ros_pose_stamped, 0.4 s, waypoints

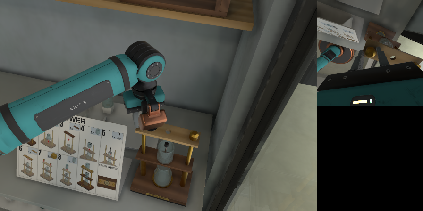R 588 -386 1118, 0 0 -100, 60 -80 0, 37. Camera 96 -566 1691, 70 19 -69, 31 -95 5
pose: {position: {x: 0.5880, y: -0.3858, z: 1.1178}, orientation: {x: 0.949, y: 0.316, z: 0.000, w: 0.001}}
gripper: {position: 0.0370}

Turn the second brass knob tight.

pose: {position: {x: 0.5882, y: -0.3865, z: 1.1175}, orientation: {x: 0.681, y: 0.733, z: 0.000, w: -0.001}}
